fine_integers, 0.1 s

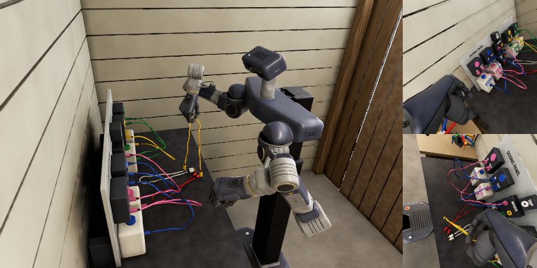R 313 -167 368, -28 -24 -93, 70 61 -37, 0, tips 18 37 107, 20 53 108, 6 44 65, -10 42 57, -21 41 52. L 367 439 406, 12 -25 -96, -88 43 -22, 12, tips 15 -28 124, 16 -66 125, 6 -44 75, -10 -40 66, -21 -39 59. Base. Camera 589 1036 1014, -22 -83 -51, -97 24 2
31288,-16677,36786,-12173,-26705,5128,0,1777,3710,10696,1957,5288,10811,627,4434,6472,-1000,4197,5737,-2144,4106,5241,36726,43868,40623,16027,-26288,4322,1241,1451,-2761,12422,1554,-6612,12529,635,-4392,7481,-986,-3986,6606,-2129,-3926,5938,0,0,0

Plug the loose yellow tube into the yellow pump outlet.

31292,-16666,36819,-12180,-26714,5173,0,1853,4233,10458,2014,4834,10580,628,4436,6464,-1056,4150,5789,-2069,4022,5321,36735,43910,40608,16027,-26288,4321,1234,1469,-2801,12424,1537,-6606,12529,630,-4389,7469,-999,-3994,6551,-2067,-3926,5859,6,-1,-1
